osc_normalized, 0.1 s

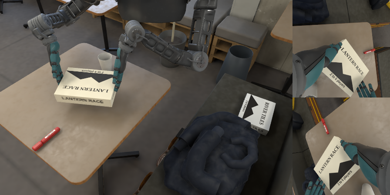R 349 -342 865, 24 90 -37, 32 -44 -84, 30, tips 55 104 74, 26 144 97, 4 154 101, -18 145 97. L 363 -202 869, 7 -92 -38, -39 -38 84, 29, tips 55 -104 74, 27 -144 96, 4 -154 102, -18 -144 98. Base. Camera 1124 27 1507, -69 -3 -72, -5 100 0

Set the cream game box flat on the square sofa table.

[0.000, 0.000, 0.000, 0.000, 0.000, 0.000, 0.71, 0.000, 0.000, 0.000, 0.000, 0.000, 0.000, 0.000, 0.000, 0.000, 0.000, 0.000, 0.000, 0.000, 0.000, 0.000, 0.000, 0.000, 0.000, 0.70, 0.000, 0.000, 0.000, 0.000, 0.000, 0.000, 0.000, 0.000, 0.000, 0.000, 0.000, 0.000, 0.022, -0.015, -0.052]
